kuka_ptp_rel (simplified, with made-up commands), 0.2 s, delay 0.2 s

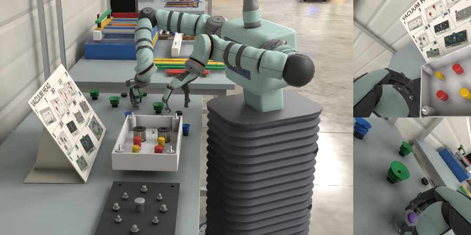R joints 96 63 -107 118 -145 114 -52, 427 -291 28, 0 0 -100, 4 -100 0, 22, tips 13 24 103, 20 58 105, 5 58 105. L joints 70 90 -45 129 99 -97 100, 470 288 219, 0 0 -100, -98 -17 0, 53, tips 13 -6 105, 20 -72 105, 6 -72 106. Torso joints 216. Base. Camera 1005 1622 750, -35 -86 -37, -93 37 0

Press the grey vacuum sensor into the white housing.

R: PTP_REL {A1 0.25, A2 -0.47, A3 0.14, A4 -0.01, A5 0.23, A6 0.38, A7 0.14}
R: GRIP(4.3)
R: SET_thumb({thumb_x -0.8, thumb_y -2.6, thumb_z 3.1})
R: SET_middle({middle_x 0.4, middle_y 0.5, middle_z 1.1})
L: PTP_REL {A1 -0.47, A2 0.68, A3 0.29, A4 -0.12, A5 -0.05, A6 0.79, A7 -0.87}
L: GRIP(53.3)
